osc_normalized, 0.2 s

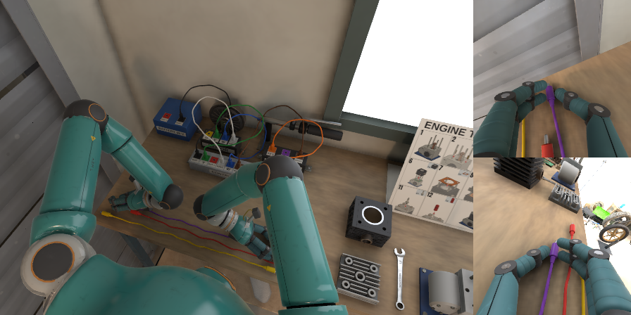R 361 -108 817, -1 -87 -48, -88 -22 42, 11, tips 0 -12 144, 12 15 146, -12 16 147. L 351 408 817, -4 87 -49, 89 -19 -41, 12, tips 0 13 144, 12 -16 147, -12 -16 147. Base. Camera 5 -138 1685, 57 22 -79, 34 -94 -2

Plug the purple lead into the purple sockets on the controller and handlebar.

[-0.003, 0.001, -0.013, 0.000, 0.000, 0.000, 0.91, 0.000, 0.033, -0.006, 0.000, -0.016, 0.000, 0.000, -0.015, 0.000, -0.001, -0.002, -0.016, 0.000, 0.000, 0.000, 0.90, 0.000, -0.027, -0.004, 0.000, 0.015, 0.000, 0.000, 0.018, -0.003, 0.000, 0.000, 0.000]
